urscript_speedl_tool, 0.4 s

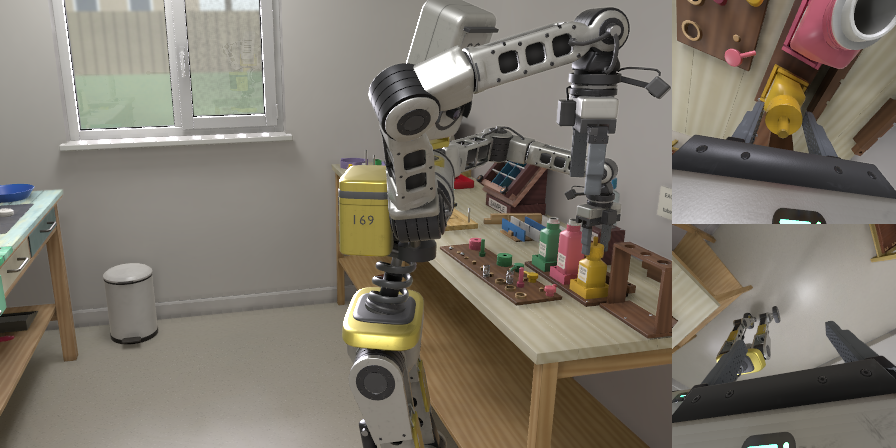R 368 204 920, 0 100 0, -18 0 -98, 110. L 682 545 1587, 0 100 0, 90 0 43, 54. Base. Camera 1534, 0 28 96, 100 1 0

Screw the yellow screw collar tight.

speedl(in_tool([0.000, 0.000, 0.000, 0.00, 0.00, 0.00]), a=5) # right
rq_move(0) # right
speedl(in_tool([0.000, 0.000, -0.001, 0.00, 0.00, -2.09]), a=5) # left
rq_move(129) # left
set_base([0.000, 0.000, 0.000])
